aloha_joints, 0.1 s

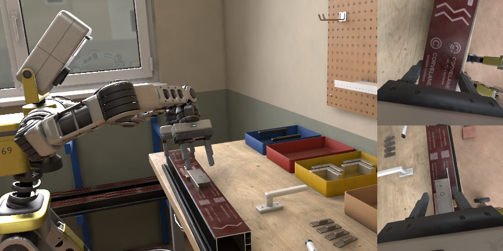R joints 118 38 -117 94 -92 105 135, 478 -307 113, 2 -55 -83, -100 -4 0, 58. L joints 76 10 -65 79 -99 91 -27, 478 -49 44, -1 -33 -94, -100 4 0, 78. Torso joints 367. Camera 216 -1276 476, 23 94 -24, 96 -25 -7
[1.324, 0.177, -1.140, 1.384, -1.735, 1.590, -0.479, 0.71, 2.063, 0.667, -2.050, 1.635, -1.603, 1.826, 2.357, 0.52, 0.367]

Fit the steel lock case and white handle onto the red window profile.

[1.325, 0.177, -1.140, 1.383, -1.733, 1.592, -0.479, 0.62, 2.089, 0.718, -2.042, 1.644, -1.659, 1.768, 2.166, 0.52, 0.367]
